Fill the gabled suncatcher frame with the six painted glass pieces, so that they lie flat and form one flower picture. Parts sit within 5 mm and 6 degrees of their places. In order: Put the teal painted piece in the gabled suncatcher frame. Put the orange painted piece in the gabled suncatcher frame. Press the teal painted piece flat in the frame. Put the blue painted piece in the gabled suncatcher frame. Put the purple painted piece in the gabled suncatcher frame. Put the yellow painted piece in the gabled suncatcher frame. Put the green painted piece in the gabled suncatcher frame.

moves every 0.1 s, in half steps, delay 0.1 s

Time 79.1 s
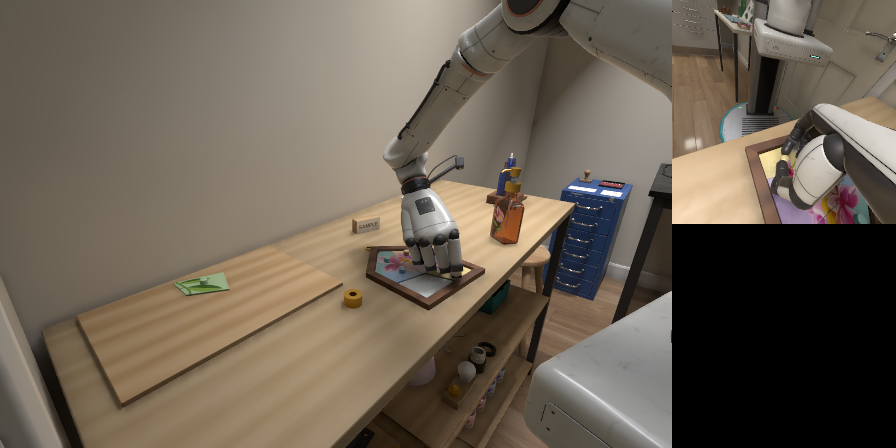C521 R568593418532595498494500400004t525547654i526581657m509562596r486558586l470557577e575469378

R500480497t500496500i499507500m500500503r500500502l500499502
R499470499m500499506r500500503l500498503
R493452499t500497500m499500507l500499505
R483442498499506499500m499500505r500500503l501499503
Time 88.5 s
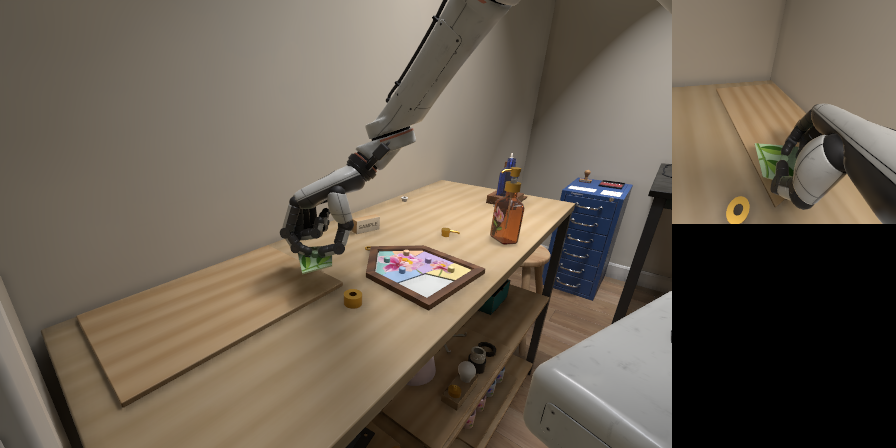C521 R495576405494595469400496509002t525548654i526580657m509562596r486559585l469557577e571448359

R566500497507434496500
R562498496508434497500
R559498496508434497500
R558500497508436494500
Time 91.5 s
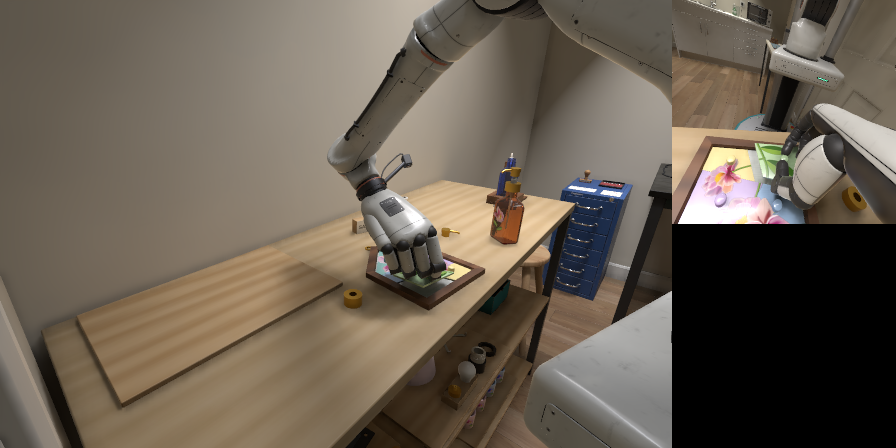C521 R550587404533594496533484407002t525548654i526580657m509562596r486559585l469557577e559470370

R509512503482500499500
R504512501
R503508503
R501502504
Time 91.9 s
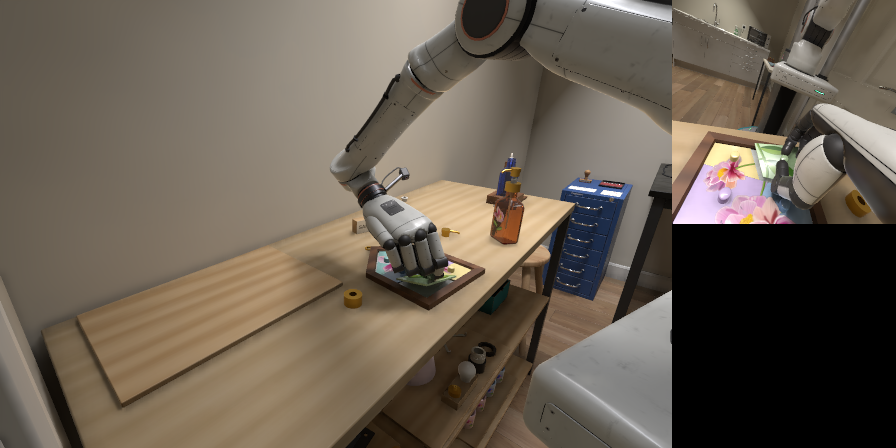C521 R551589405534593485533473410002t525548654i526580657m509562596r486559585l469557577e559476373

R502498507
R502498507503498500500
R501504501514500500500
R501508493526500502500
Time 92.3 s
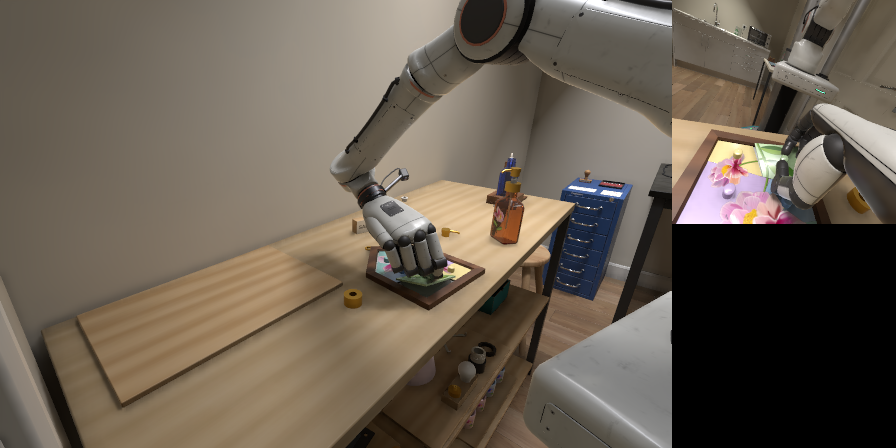C521 R551589406534593486534474409002t525548654i526580657m509562596r486559585l469557577e559477374

R501508490531500502500t499501499r500500501l501500501
R503508491530498504500
R501506493521498504500
R501504493514500503500
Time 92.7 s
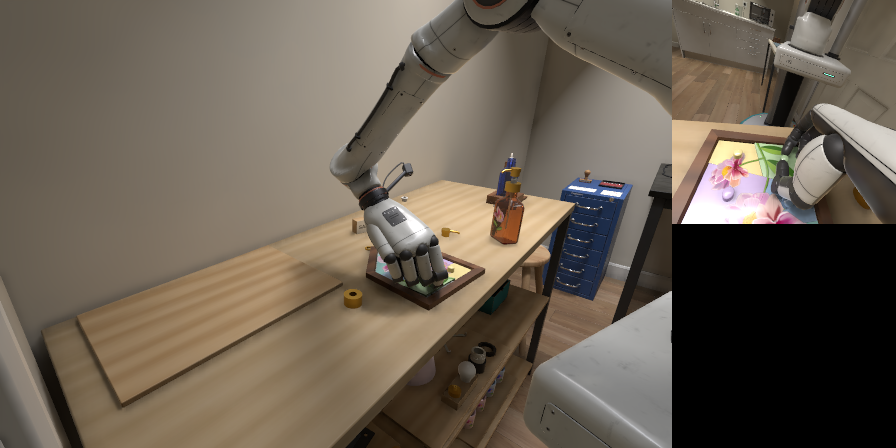C521 R551592406533594506534494406002t524548654i526580657m509563596r486559586l470557578e559467368

R501502493
R503502491
R501502496
R501502499
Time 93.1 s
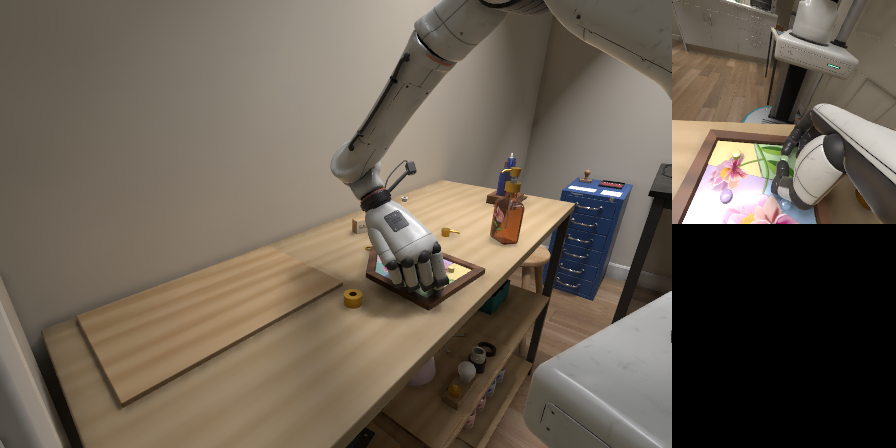C521 R551593405532594512534500406002t524547654i526579656m509563596r486559586l470557578e559464366

hold
R501504499
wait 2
R501502499i500499500
R501500499t500499500i500499500
R501498499i500501500
R503496497t500498500i500502500
R503492497t500498500i500503500
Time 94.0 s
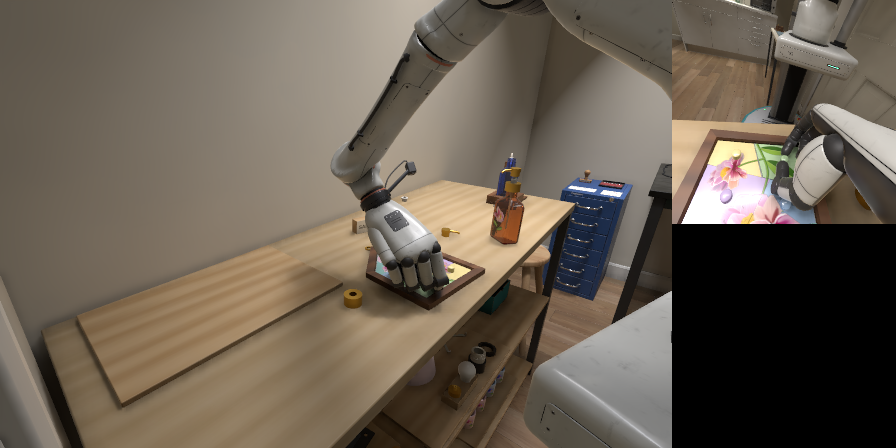C521 R551593405532594511534500406004t524546654i526580657m509563596r486559586l470557578e559464366

R501488499t500501500i500499500
R501478499t500496500i499507500m500500502r500499502l500499502
R501468499t499490502i498513500m500500503r500500503l500499503
R503450500t499488501i498515500m500500503r500500503l500499505
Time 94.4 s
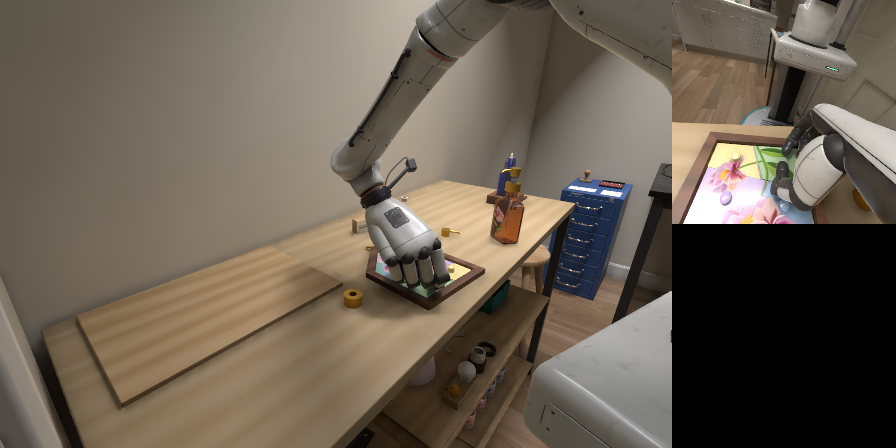C521 R551589405532594511534500406009t524544654i525585656m509563597r486558587l470556579e560461364

R500432500t500493501m500500503r500500503l501499503
R492412500500500500500t500499500m500499506r499500503l501500503
R477408500500496500500r499500503
R438430504500484500500r500499502l500500502
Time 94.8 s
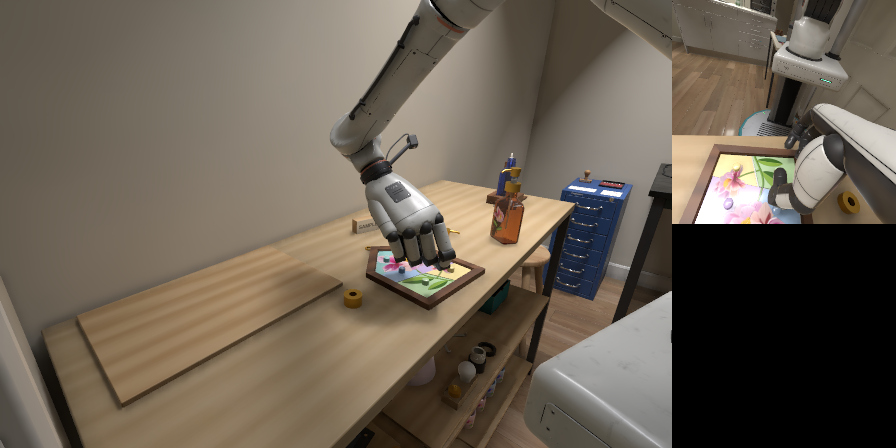C521 R550576405531594512534500406024t524535655i524597657m509562602r486558591l470555583e563455360

R398464508499472499500r500499502l500500501
R384490508497464497500m500500501
R390500508499462499500
R410502505501466501500
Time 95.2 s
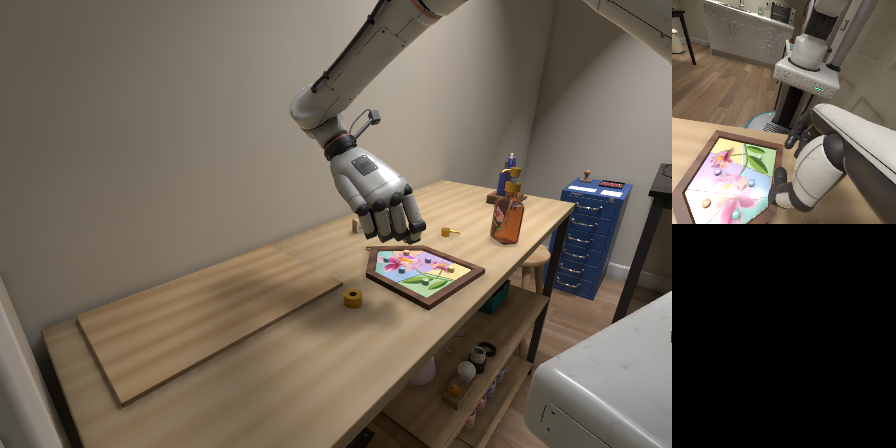C521 R531566407529594516551499414023t523536655i524597657m509561605r486557593l470555585e554458356

R425500503501470501500
R448500502501480501500
R470502502500488503500
R484500502500494503500
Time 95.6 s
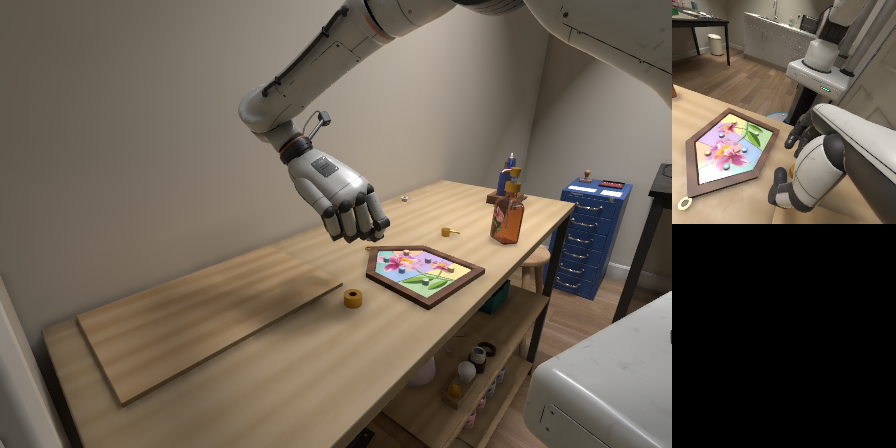C521 R514566408525594522568499426023t523536655i524597657m509561605r486557593l470555585e545466354

R492498500501496501500
hold
hold
hold
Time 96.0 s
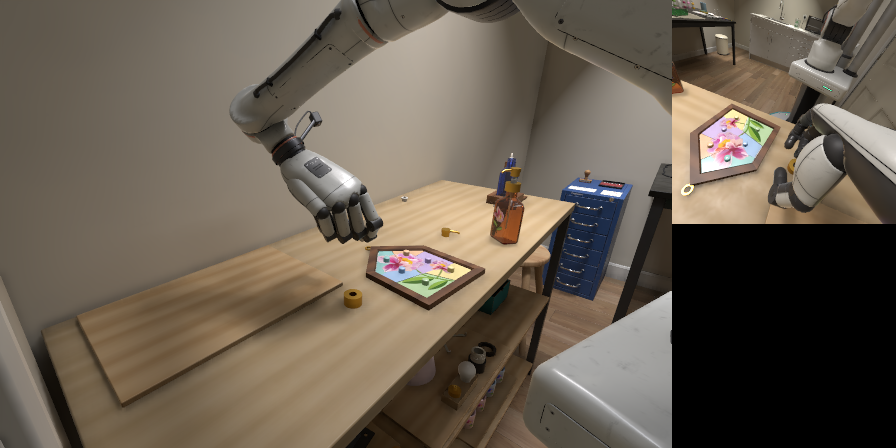C521 R512566409524594523570500429023t523536655i524597657m509561605r486557593l470555585e544467354

hold
hold
hold
hold
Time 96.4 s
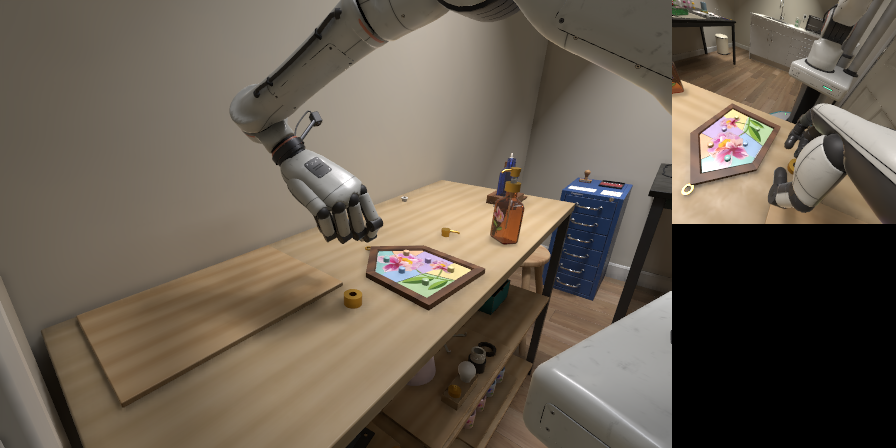C521 R512566409524594523570500429023t523536655i524597657m509561605r486557593l470555585e544467354

hold
hold
hold
hold
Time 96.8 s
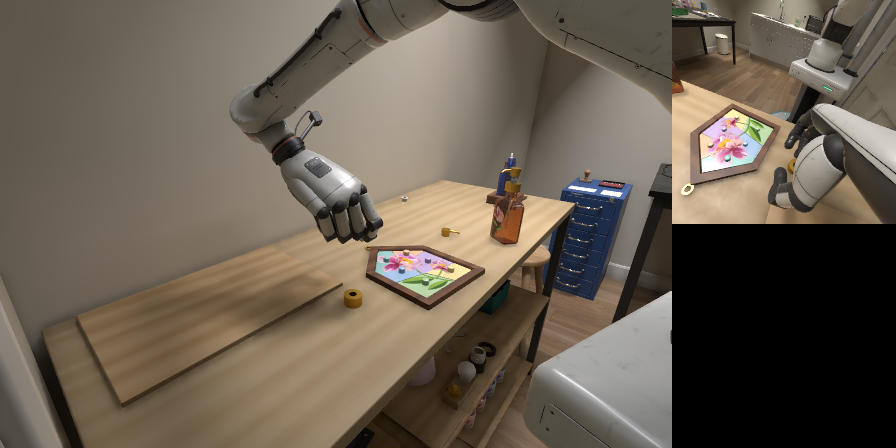C521 R512566409524594523570500429023t523536655i524597657m509561605r486557593l470555585e544467354

done
